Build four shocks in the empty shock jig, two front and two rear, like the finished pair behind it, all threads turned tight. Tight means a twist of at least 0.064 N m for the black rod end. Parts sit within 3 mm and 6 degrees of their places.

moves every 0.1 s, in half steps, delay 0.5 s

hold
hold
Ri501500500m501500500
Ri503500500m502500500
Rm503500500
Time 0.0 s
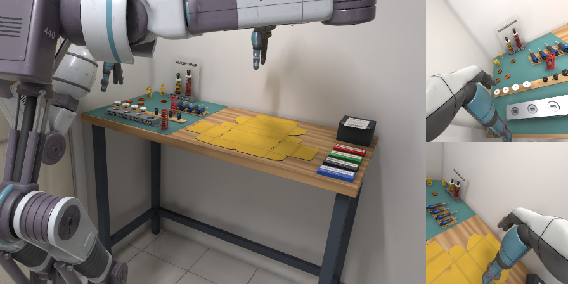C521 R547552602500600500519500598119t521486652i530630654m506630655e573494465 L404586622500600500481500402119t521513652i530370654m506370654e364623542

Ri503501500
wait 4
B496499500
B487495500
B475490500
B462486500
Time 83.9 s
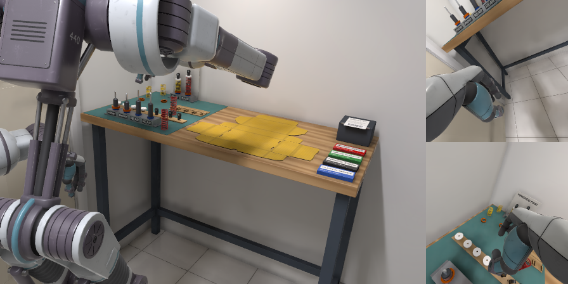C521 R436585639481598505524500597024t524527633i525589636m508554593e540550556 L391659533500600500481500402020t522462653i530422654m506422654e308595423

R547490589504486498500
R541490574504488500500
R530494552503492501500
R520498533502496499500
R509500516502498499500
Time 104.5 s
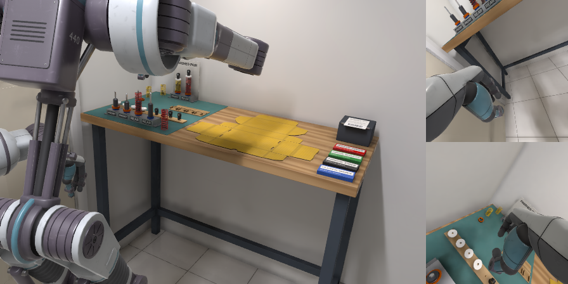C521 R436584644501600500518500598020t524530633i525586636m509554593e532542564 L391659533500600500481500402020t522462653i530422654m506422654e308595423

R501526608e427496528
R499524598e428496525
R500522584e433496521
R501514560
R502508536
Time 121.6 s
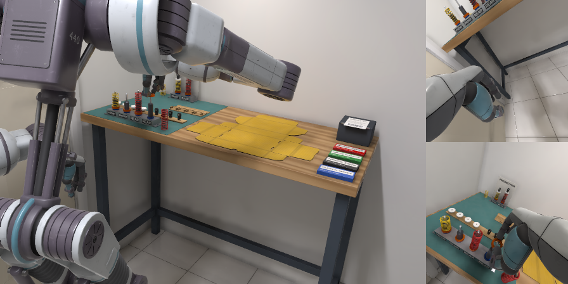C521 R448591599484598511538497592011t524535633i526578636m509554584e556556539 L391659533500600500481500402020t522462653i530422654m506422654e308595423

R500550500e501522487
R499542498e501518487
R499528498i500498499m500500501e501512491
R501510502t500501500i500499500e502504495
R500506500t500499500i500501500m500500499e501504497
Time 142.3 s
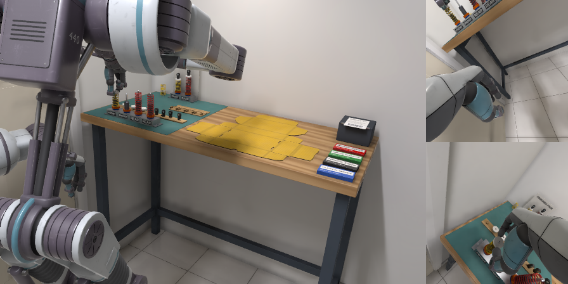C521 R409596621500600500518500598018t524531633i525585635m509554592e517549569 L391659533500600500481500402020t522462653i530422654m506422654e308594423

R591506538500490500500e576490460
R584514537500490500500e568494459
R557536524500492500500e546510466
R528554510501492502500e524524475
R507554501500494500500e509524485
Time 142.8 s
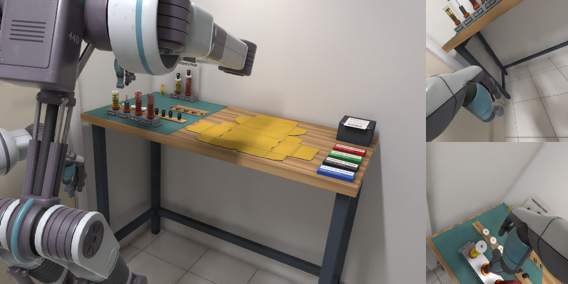C521 R420589626500600500514500599023t524528633i525589635m509554592e527544566 L391659533500600500481500402020t522462653i530422654m506422654e308594423

R503532503e503514492
R501512502e501504497
hold
hold
hold
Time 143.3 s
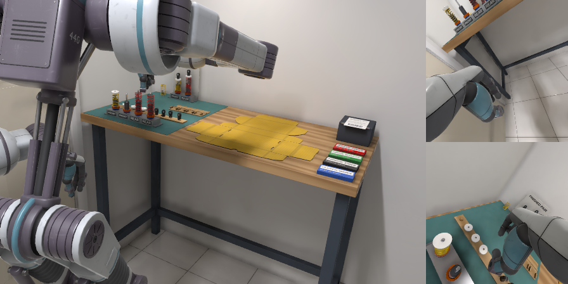C521 R438596633500600500505500600023t524528633i525589635m509554592e541545557 L391659533500600500481500402020t522462653i530422654m506422654e308594423

hold
R493528503
R485552506
R484564504
R489554505501498502500e488524498
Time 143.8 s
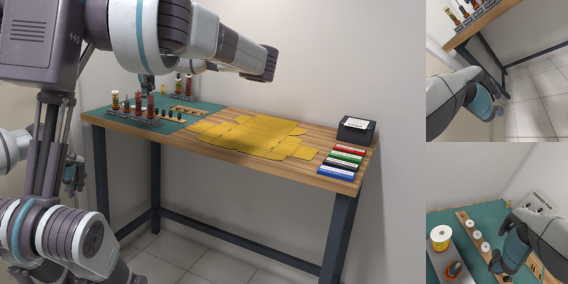C521 R438600633500600500504500600023t524528633i525589635m509554592e541547556 L391659533500600500481500402020t522462653i530422654m506422654e308594423

R494544502
R498530501
R499516498
hold
hold
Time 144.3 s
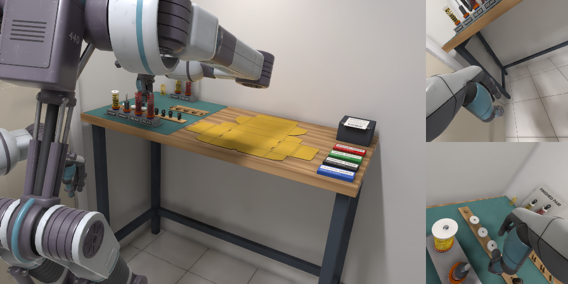C521 R436610634500600499504501600023t524528633i525589635m509554592e539552556 L391659533500600500481500402020t522462653i530422654m506422654e308594423

Rt500501500i500498500
Rt500505500i500495500
R500500500
Ri500495500
Rt500502500i501495500
Ri501495500
Rt500496500i501495500
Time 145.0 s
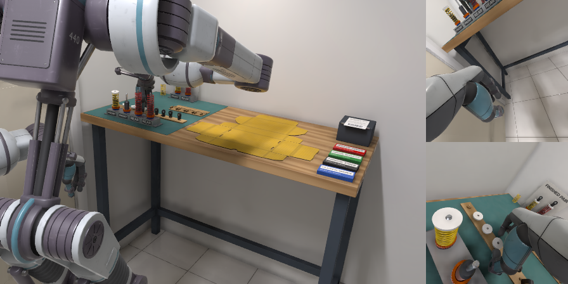C521 R435615634499600500504500600023t524528633i525589635m509554592e538555555 L391659533500600500481500402020t522462653i530422654m506422654e308595423

Ri500498500
Rt500501499i500499499
Rt500505499i500498499m500500496
hold
Rm500500496
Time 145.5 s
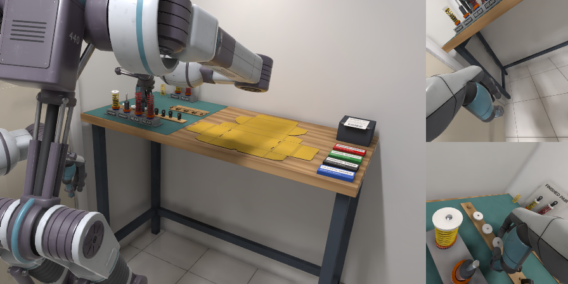C521 R435615634499600500504500600014t524533633i526581635m509554592e538555555 L391659533500600500481500402020t522462653i530422654m506422654e308595423

Rt500503500i500496499m500500496
Ri501496499m500500496
Rm500500496
Rm500500496
hold
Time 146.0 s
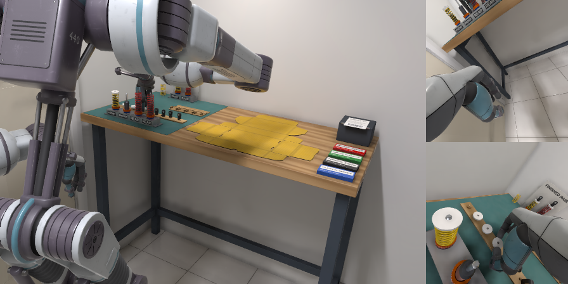C521 R435615634499600500504500600013t524533633i526579635m509554589e538555555 L391659533500600500481500402020t522462653i530422654m506422654e308595423

R500500500
R500492500m500501498
R500482500
R501466502t500503499i500496499
R500448500500502500500e502472510
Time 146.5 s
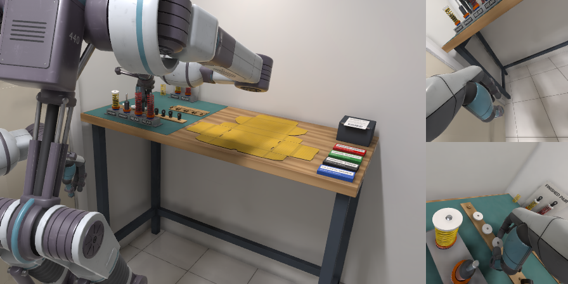C521 R435615634499600500504500600012t524534634i527579635m509554584e538555555 L391659533500600500481500402020t522462653i530422654m506422654e308595423

R500422500500504500500e502458516
R500402496500508500500e501452517
R498404475499510498500t500504498e503458512
R498414449499510498500e507464506
R498440423497510499500e513480499
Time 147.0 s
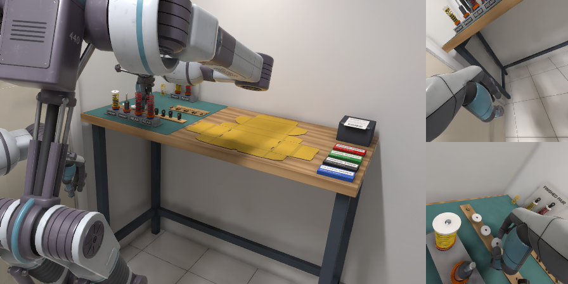C521 R435611634499600500504500600012t524534634i527577635m509555581e538553556 L391659533500600500481500402020t522462653i530422654m506422654e308595423

R499454408498510501500e516488496
R499468408498508501500e511494495
R499472418499506498500e507494497
R500482442499504498500e500496500
R498490464497504499500e498498501
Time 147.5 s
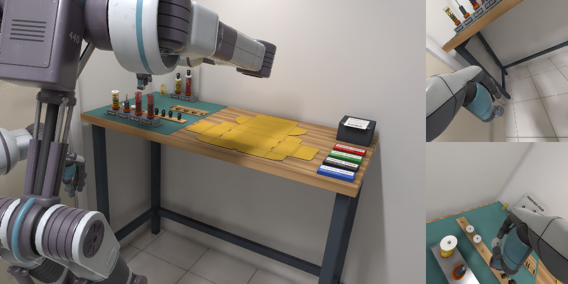C521 R435589629500600501511500599011t524534634i526577635m509555581e540543559 L391659533500600500481500402020t522462653i530422654m506422654e308594423

R499498483
hold
hold
hold
hold
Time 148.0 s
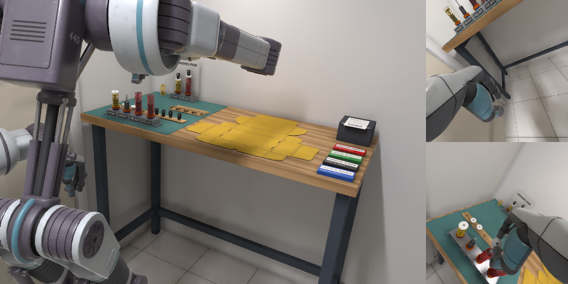C521 R435580608499600501517499599011t524535634i526577635m509555581e543541557 L391659533500600500481500402020t522462653i530422654m506422654e308595423

R502508504486500502500
R502516506474500504500
R503520507467500505500
R505520507469500504500
R504516505480500504500
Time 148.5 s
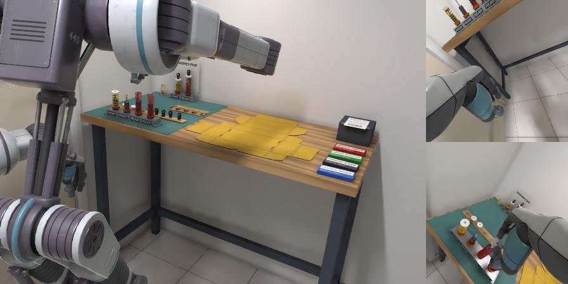C521 R435579606500600500518500598011t524535634i526577635m509555581e542541557 L391659533500600500481500402020t522462653i530422654m506422654e308594423

R500514500
R499512498
R500512500
R500514500e504500498
R500514500
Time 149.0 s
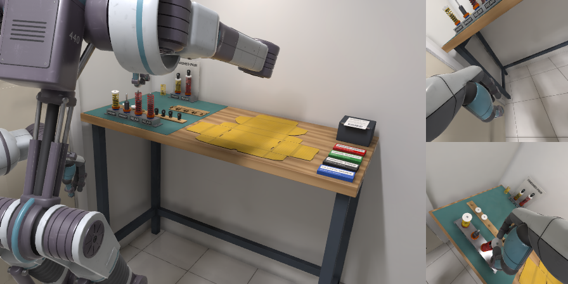C521 R435583606496597477518523596011t524535634i526577635m509555581e541543558 L391659533500600500481500402020t522462653i530422654m506422654e308594423

R500514500
R500516500i500498500
Rt500501499i500499500
Rt500499500i500500499
Ri500500499
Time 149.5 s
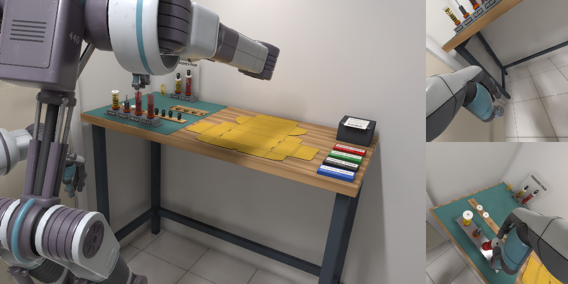C521 R435587606496597476517525595011t524535634i526577635m509555581e541544557 L391659533500600500481500402020t522462653i530422654m506422654e308594423

Rt500498500i500501500
Ri500502500
Rt500497500i499504500
Rt500497500i499506500m500499504
Rt500499499m500500507
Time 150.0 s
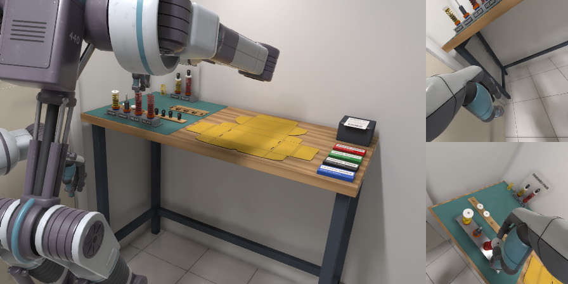C521 R435589606496597476518524595012t524534634i526577635m509555581e541545557 L391659533500600500481500402020t522462653i530422654m506422654e308595423

Rm500500508
Rm500500507
Rt500501500m500500505
Rm500500504
hold
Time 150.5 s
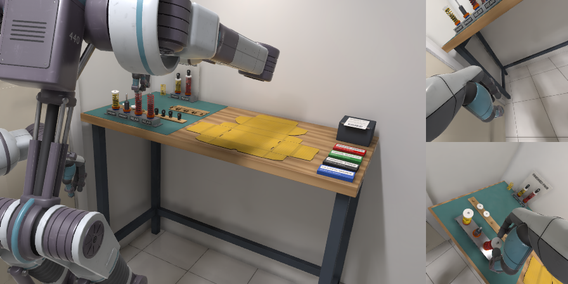C521 R435589606496597476517524595018t524530634i526583635m509554583e541545557 L391659533500600500481500402020t522462653i530422654m506422654e308595423

hold
R500478500
R502458506t500499500i500502500
R504460535502494495500
R508480566502488490500e485468521
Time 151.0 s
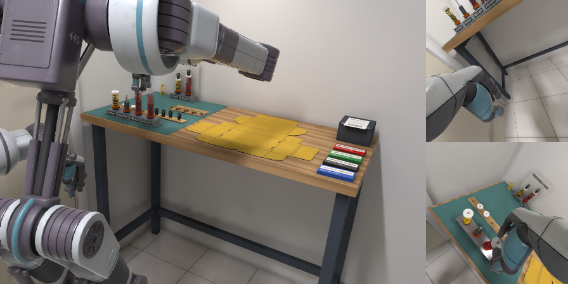C521 R435589606496597476518524595018t524531633i525584635m509554592e541545557 L391659533500600500481500402020t522462653i530422654m506422654e308595423

R510496591504486490500e479470524
R511508599506484489500e476478521
R511514601508482488500e472482522
R511514601508482488500e470484521
R511516601508484488500e468488522
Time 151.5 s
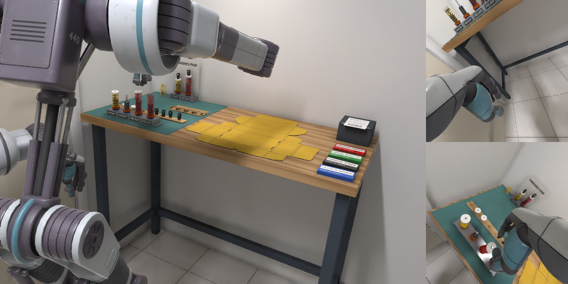C521 R436583611499597477515523596019t524531633i525586635m509555593e541542558 L391659533500600500481500402020t522462653i530422654m506422654e308595423

R510512602510484487500e468486522
R511518601510482487500e467490520
R511514601511482489500e465490519
R511514601511484489500e463492520
R511518601511484489500e462496518
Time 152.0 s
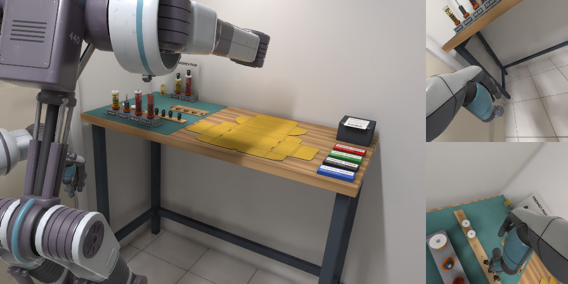C521 R440585637512597482503518598019t524531633i525586635m509555593e534536564 L391659533500600500481500402020t522462653i530422654m506422654e308595423

R511518601511482489500e458498519
R511514601511482491500e456496518
R511518599511482491500e451500518
R513514601513482490500e447500520
R513514601513482490500e443502519
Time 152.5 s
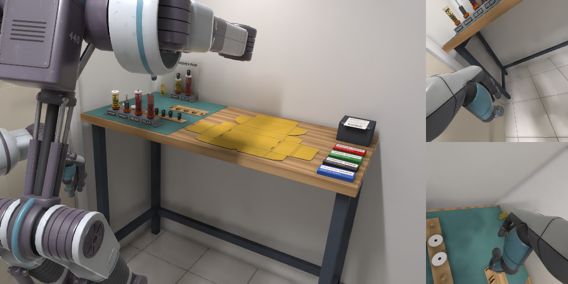C521 R443589664525596491490512599019t524531633i525586635m509555593e524532571 L391659533500600500481500402020t522462653i530422654m506422654e308594423

R513516599513482490500e437504520
R510514591511484491500e434502514
R508514577510486494500
R508510555508490494500
R505508533507494497500
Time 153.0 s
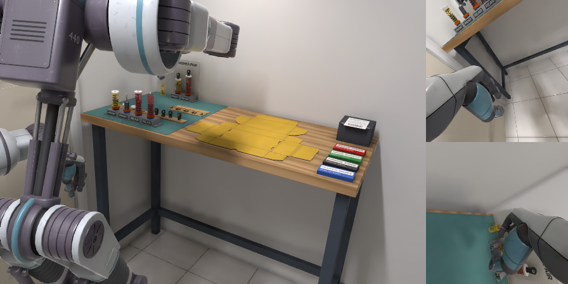C521 R447592692534594503475506597019t524531633i525586635m509555593e510531576 L391659533500600500481500402020t522462653i530422654m506422654e308594423

R502502516
hold
hold
hold
hold
